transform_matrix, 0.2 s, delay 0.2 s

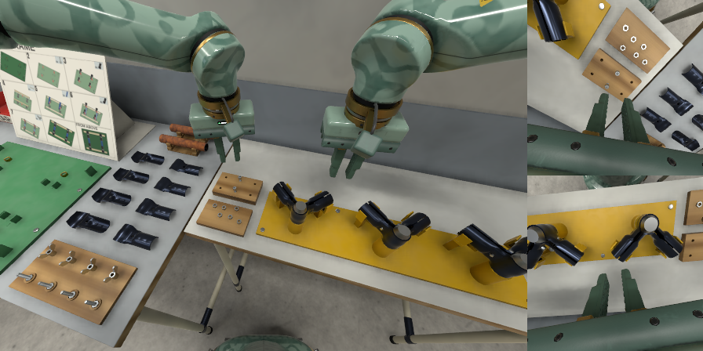R 427 -150 162, 0 0 -100, 14 99 0, 20. L 494 76 136, 3 1 -100, -14 99 1, 21. Base. Head 0 50. Camera 172 0 450, 64 0 -77, 0 -100 0
right matrix: -0.990 0.140 -0.003 0.427 0.140 0.990 -0.004 -0.150 0.003 -0.005 -1.000 0.162; gripper: 0.020
left matrix: -0.990 -0.140 0.032 0.494 -0.140 0.990 0.011 0.076 -0.034 0.006 -0.999 0.136; gripper: 0.021
base: 0.000 0.000 0.000
head: 0.001 0.872

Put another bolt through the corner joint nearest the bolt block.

left matrix: -0.989 -0.143 0.030 0.495 -0.143 0.990 0.003 0.080 -0.030 -0.001 -1.000 0.076
